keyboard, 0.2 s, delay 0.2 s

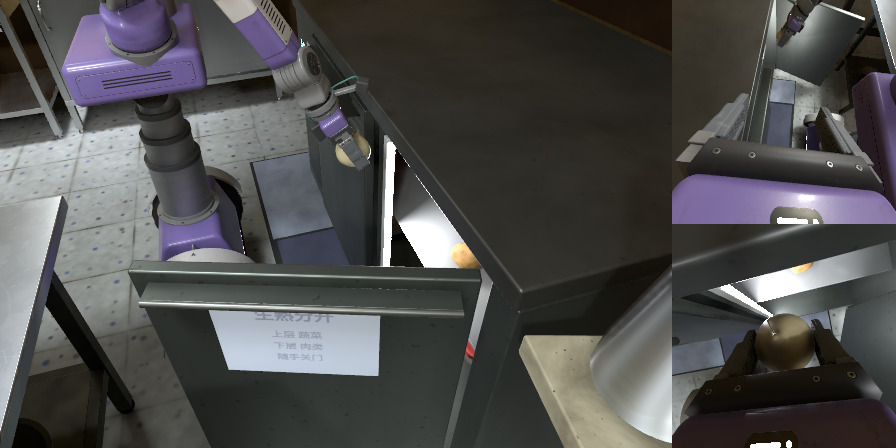R 20 550 867, 47 87 12, 23 1 -97, 72. L -147 280 1323, 24 63 -74, -97 8 -25, 94. Camera 1321, -3 65 76, 100 4 0

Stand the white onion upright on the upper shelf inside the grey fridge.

R> f17 x8 L> a1 f17
